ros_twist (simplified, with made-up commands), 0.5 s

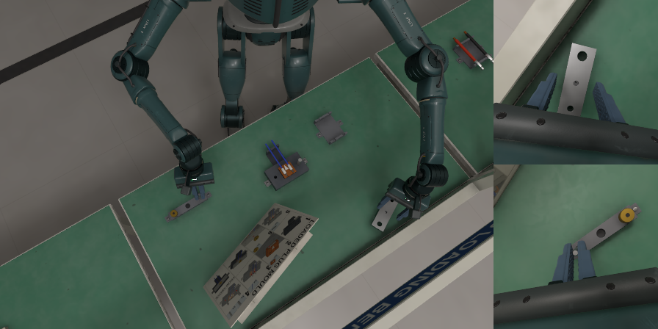R 579 -242 61, 42 5 -90, 12 -99 0, 8. L 645 360 49, 29 -19 -94, -57 -82 -1, 57. Base. Camera 806 -110 1117, -29 2 -96, 3 100 1

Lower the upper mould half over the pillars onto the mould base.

right_twist: {linear: {x: -0.035, y: 0.151, z: 0.058}, angular: {x: 0.00, y: 0.00, z: 0.11}}
right_gripper: {position: 0.000}
left_twist: {linear: {x: 0.001, y: -0.004, z: -0.043}, angular: {x: -0.02, y: 0.02, z: -0.02}}
left_gripper: {position: 0.012}
cmd_vel: {linear: {x: 0.000, y: 0.000}, angular: {z: 0.000}}
